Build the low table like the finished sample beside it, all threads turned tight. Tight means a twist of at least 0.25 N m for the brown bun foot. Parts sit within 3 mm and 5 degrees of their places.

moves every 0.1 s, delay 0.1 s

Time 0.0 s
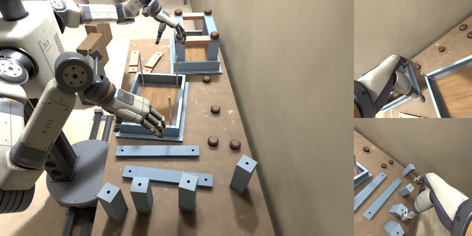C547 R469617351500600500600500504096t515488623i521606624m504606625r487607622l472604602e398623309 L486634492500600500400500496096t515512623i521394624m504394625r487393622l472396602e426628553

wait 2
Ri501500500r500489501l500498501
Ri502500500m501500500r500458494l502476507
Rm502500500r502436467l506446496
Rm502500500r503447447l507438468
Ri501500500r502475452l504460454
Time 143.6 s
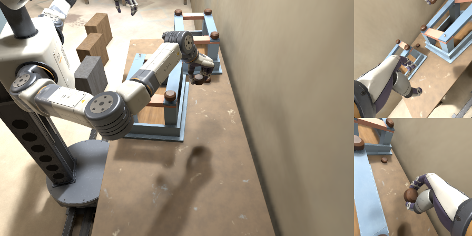C547 R513641437500600499579500561039t515520624i524573625m506573625r490542556l478541551e453606351 L428626555500600500406500533063t515492624i524414626m506414626r490460566l479461560e340622585

R460498537500488500500
R460500538500488500500
R460501537500488501500
R459500538501487501500e507494519
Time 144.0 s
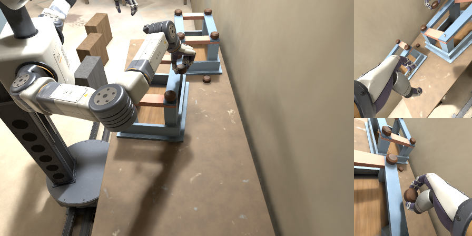C547 R496640453500600499567501574039t515520624i524573625m506573625r490542556l478541551e455604356 L428626555500600500406500533063t515492624i524414626m506414626r490460566l479461560e340622585

R459500538501487500500e507494520
R459499538500488500500e508495524
R459500537500488501500e508495527
R459500538500487501500e507494529
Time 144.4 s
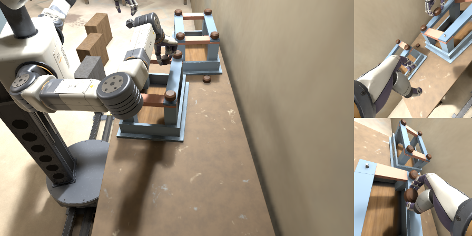C547 R478640469500600499552501585039t515520624i524573625m506573625r490542556l478541551e458602365 L428626555500600500406500533063t515492624i524414626m506414626r490460566l479461560e340622585

R459500538500487500500e506493531
R460500537500488500500
R460501536501488500500
R465504532501490500500
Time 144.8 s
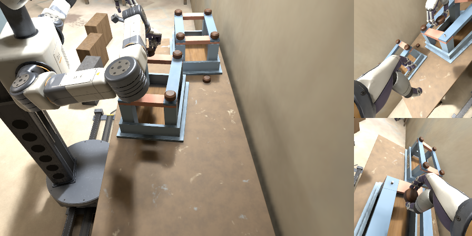C547 R461640485500600499535501594039t515520624i524573625m506573625r490542556l478541551e461599378 L428626555500600500406500533063t515492624i524414626m506414626r490460566l479461560e340622585

R472506526500492500500
R481507518500494501500
R490506510
R496505504501498500500
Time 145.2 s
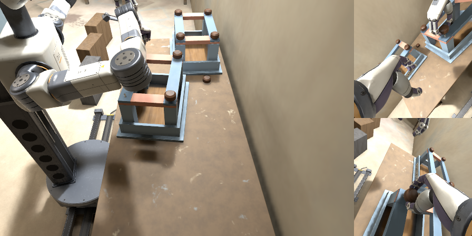C547 R450643495500600499525501597039t515520624i524573625m506573625r490542556l478541551e462600390 L428626555500600500406500533063t515492624i524414626m506414626r490460566l479461560e340622585

hold
R500501500500500500500
hold
hold
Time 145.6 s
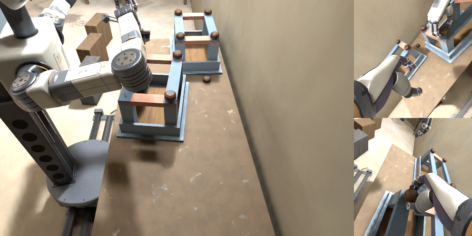C547 R449644496500600500524500597039t515520624i524573625m506573625r490542556l478541551e462600391 L428626555500600500406500533063t515492624i524414626m506414626r490460566l479461560e340622585

R500500499
R500501499
R500502499
R501503499
R501503499
